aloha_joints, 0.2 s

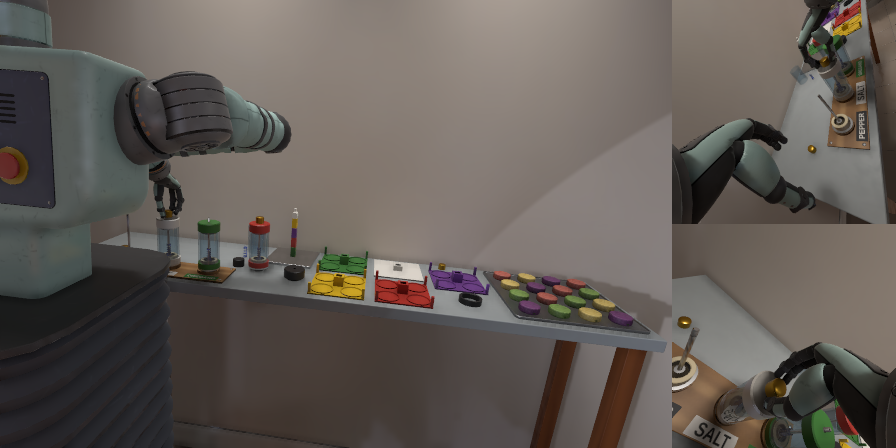R joints 85 29 -83 122 92 -125 162, 378 -1 1005, 0 0 -100, 99 -16 0, 26, tips 13 20 104, 20 59 105, 6 59 105. L joints 82 101 -91 137 88 -38 30, 369 258 1047, 0 0 -100, -76 64 0, 68, tips 13 1 104, 20 -80 106, 5 -80 105. Torso joints 317. Base. Camera -522 -515 1244, 97 9 -24, 11 -99 8
[1.425, 1.762, -1.582, 2.385, 1.531, -0.670, 0.527, 0.85, 0.013, 0.001, 0.104, 0.020, -0.080, 0.106, 0.005, -0.080, 0.105, 1.491, 0.512, -1.454, 2.121, 1.603, -2.178, 2.823, 0.33, 0.013, 0.020, 0.104, 0.020, 0.059, 0.105, 0.006, 0.059, 0.105, 0.317, 0.000, 0.000, 0.000]

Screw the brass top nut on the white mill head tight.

[1.427, 1.760, -1.582, 2.386, 1.529, -0.673, 0.534, 0.85, 0.013, 0.001, 0.104, 0.020, -0.080, 0.106, 0.005, -0.080, 0.105, 1.377, 0.586, -1.373, 2.184, 1.398, -2.026, 2.429, 0.33, 0.013, 0.020, 0.104, 0.020, 0.059, 0.105, 0.006, 0.058, 0.105, 0.317, 0.000, 0.000, 0.000]
